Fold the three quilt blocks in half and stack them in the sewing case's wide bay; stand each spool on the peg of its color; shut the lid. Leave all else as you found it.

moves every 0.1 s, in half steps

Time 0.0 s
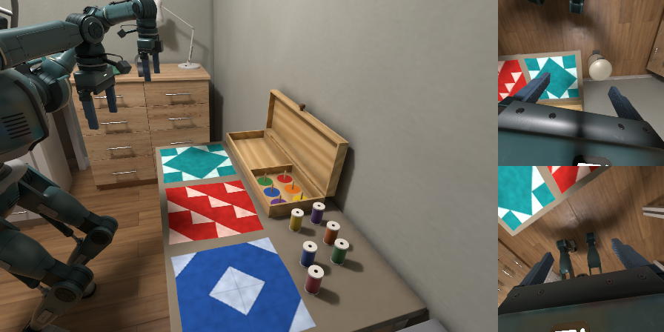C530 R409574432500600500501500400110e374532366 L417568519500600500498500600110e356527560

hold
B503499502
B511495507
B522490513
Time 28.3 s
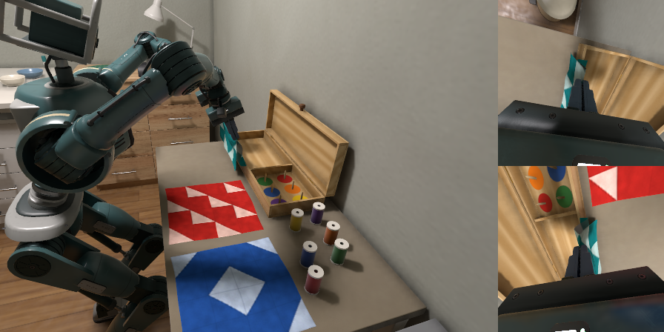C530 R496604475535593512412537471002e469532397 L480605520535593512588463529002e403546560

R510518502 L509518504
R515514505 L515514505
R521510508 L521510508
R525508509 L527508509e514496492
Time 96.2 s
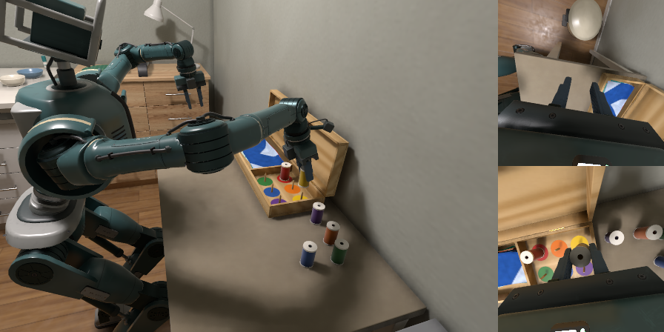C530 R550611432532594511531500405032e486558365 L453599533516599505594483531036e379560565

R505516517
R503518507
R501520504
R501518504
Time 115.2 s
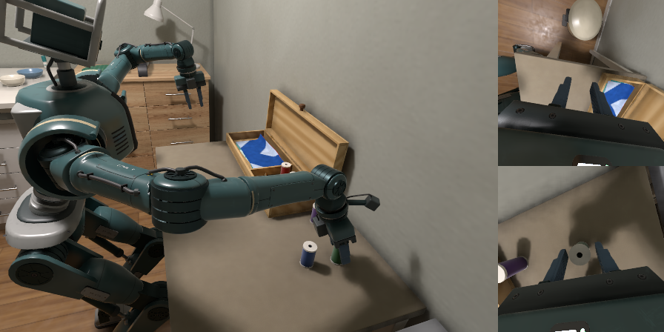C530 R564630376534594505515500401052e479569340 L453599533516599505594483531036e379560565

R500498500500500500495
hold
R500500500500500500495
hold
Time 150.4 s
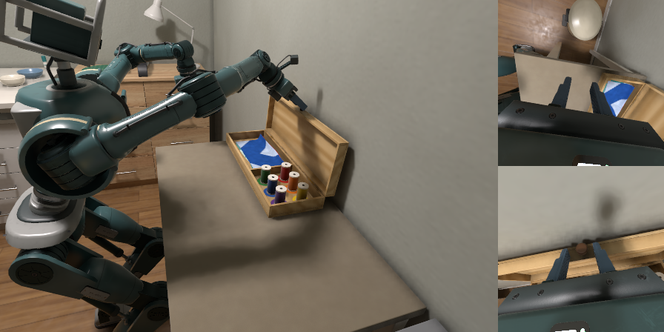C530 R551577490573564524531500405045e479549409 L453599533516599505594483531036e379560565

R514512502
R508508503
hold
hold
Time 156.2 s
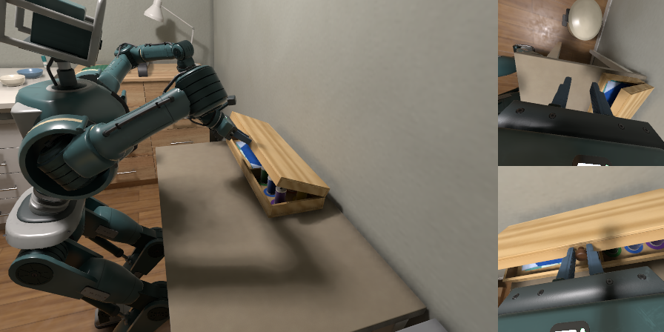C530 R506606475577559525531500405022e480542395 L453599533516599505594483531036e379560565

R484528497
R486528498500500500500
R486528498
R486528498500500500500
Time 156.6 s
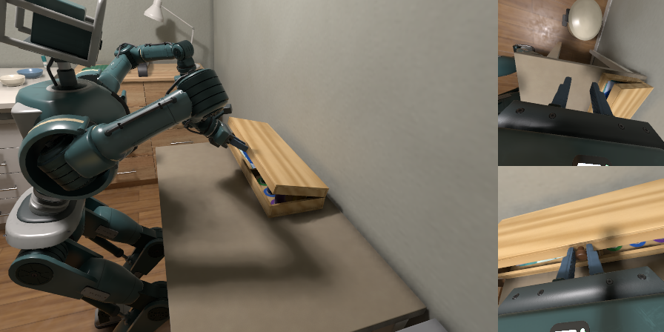C530 R504613474577558525531500405022e481545398 L453599533516599505594483531036e379560565

R488526498
R488528500
R490526500500498500500
R492524501
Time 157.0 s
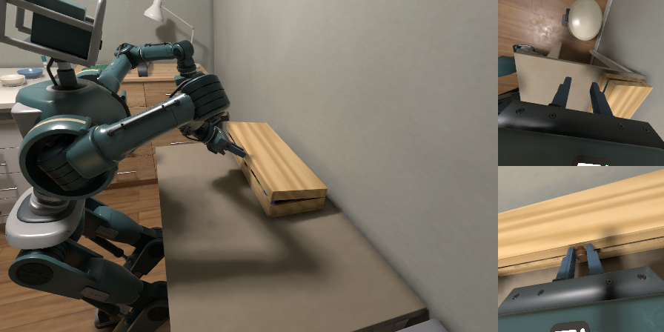C530 R502618474578557525531500405022e481548400 L453599533516599505594483531036e379560565

R494520501
R494516501
R496514501
R496512501
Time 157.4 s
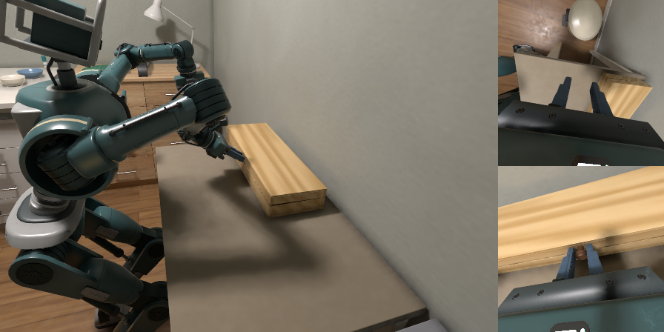C530 R502622474578557525531499405022e482550401 L453599533516599505594483531036e379560565

R496508501
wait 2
R498504502
R498506502
R498510502
R496512501
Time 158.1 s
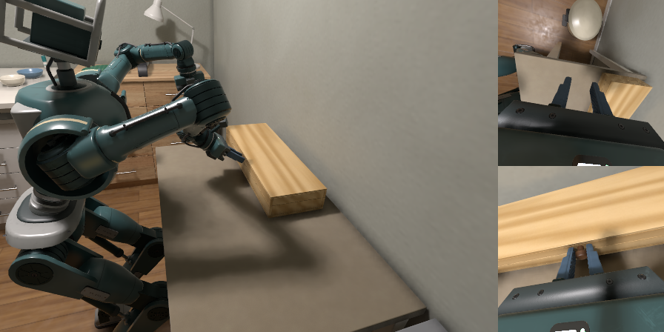C530 R502623473578557525531500405022e482550402 L453599533516599505594483531036e379560565

hold
R496512501500500502500
hold
hold
R498508502499498504490
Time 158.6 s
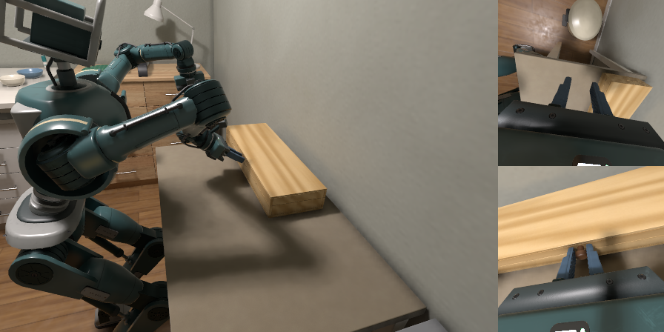C530 R502623473579556525531500405022e482551402 L453599533516599505594483531036e379560565

R498506502499498504525
hold
R500502502500500502500
hold
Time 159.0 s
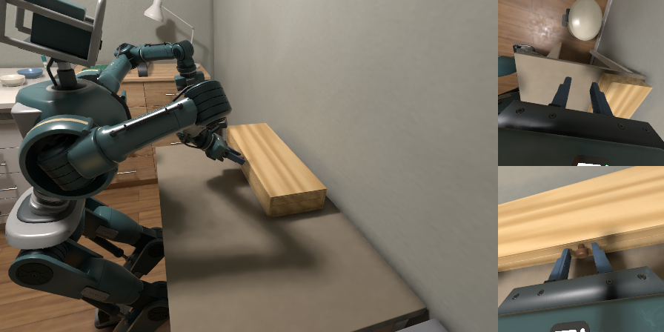C530 R501624474578557526531500405045e482551402 L453599533516599505594483531036e379560565

hold
hold
R500498498500500500508
R492492497
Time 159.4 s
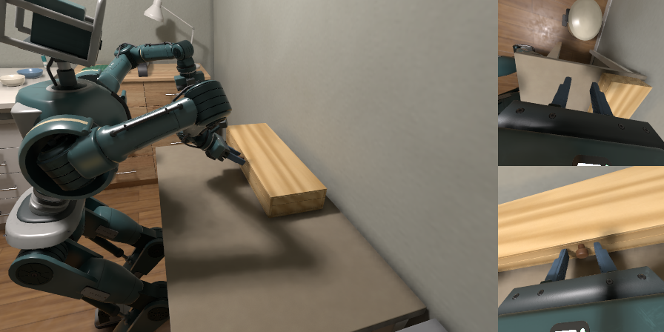C530 R501623474578557526531500405053e482551402 L453599533516599505594483531036e379560565

R483486493500500500510
R473482491
R469478490500500500507
R467474490
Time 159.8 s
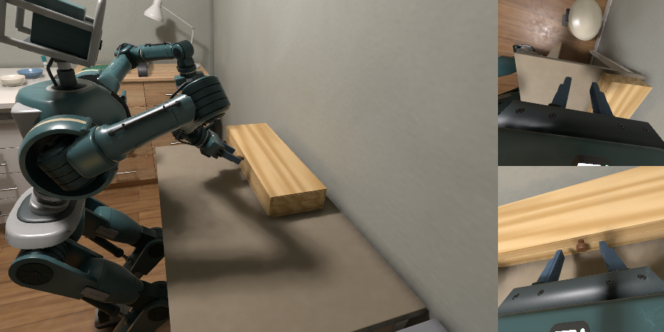C530 R496620472578557526531500405070e481548401 L453599533516599505594483531036e379560565

R470476488500500500507 L500500500500500500512
R474476485500500502500
R479478480499500504507 L500500500500500500519
R482476476499500504500
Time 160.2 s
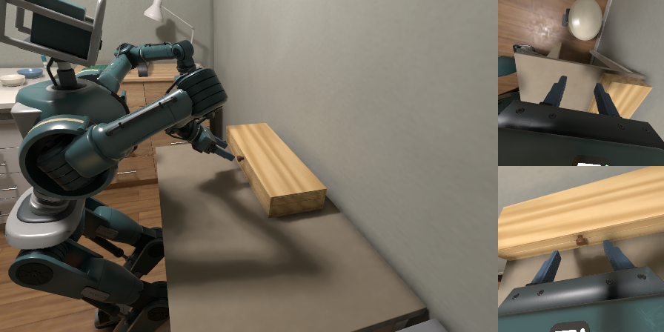C530 R490615469577558526532500405084e480544399 L453599533516599505594483531057e379560565

R485476473497500504506 L500500500500500500516
R485476471497500506500
R485476469497500508507 L500500500500500500516
R488476467499502508500
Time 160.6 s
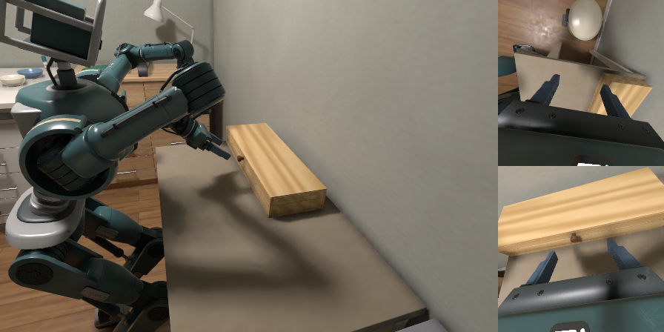C530 R487609462574562525532500405097e479540392 L453599533516599505594483531082e379560565

R490478468499502506507 L500500500500500500516
R489480472497500506500
R490482474497500506506 L500500500500500500516
R492484478
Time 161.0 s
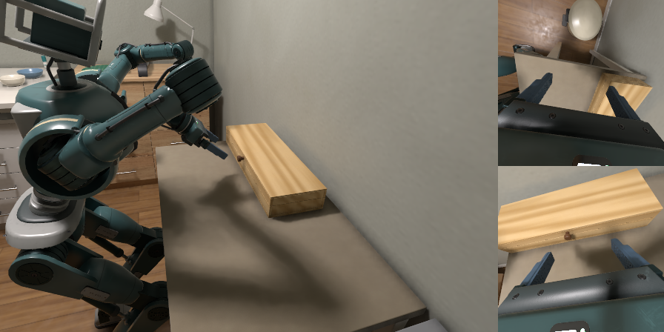C530 R484605456572566524531500405110e478537384 L453599533516599505594483531106e379560565

R493488482499500504500
R498494489
hold
R500500500
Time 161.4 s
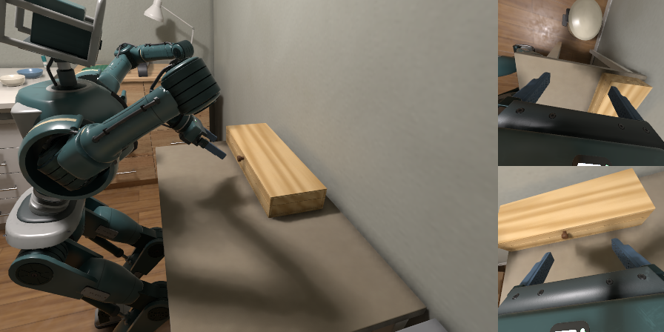C530 R484603454570567524531500405110e478536380 L453599533516599505594483531110e379560565

hold
hold
hold
hold
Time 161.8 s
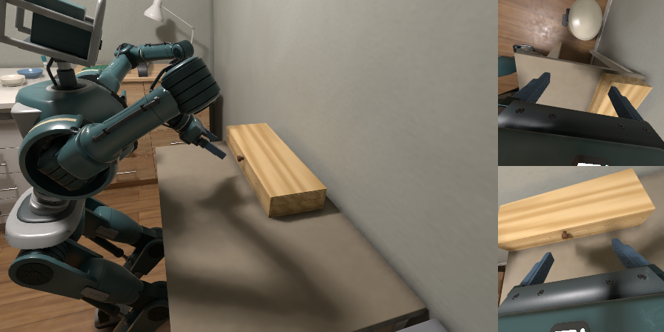C530 R484603454571567524531500405110e478536380 L453599533516599505594483531110e379560565

hold
hold
hold
hold
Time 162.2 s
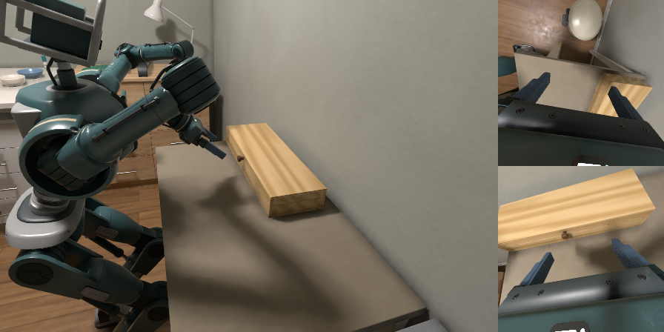C530 R484603454571567524531500405110e478536380 L453599533516599505594483531110e379560565

done
